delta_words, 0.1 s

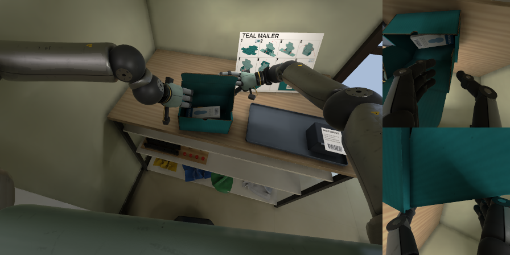R 142 502 574, -93 37 3, -37 -90 -24, 117, tips 0 -68 145, 23 66 147, 0 66 147, -23 66 147. L -44 446 456, 27 73 62, -95 11 29, 42, tips 0 30 145, 23 -29 147, 0 -29 147, -23 -29 146. Base. Head 6 54. Camera 1482, 0 82 58, 100 0 0

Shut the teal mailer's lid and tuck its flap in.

R right 0 tipaway 0 close 1t500500500i500499501m500500500r500500500 L right 4 up 19 near 15 tipnear 1 cw 6 tipleft 10 open 2t500501500i500499500m500499500r500499500 B500500500 E499500
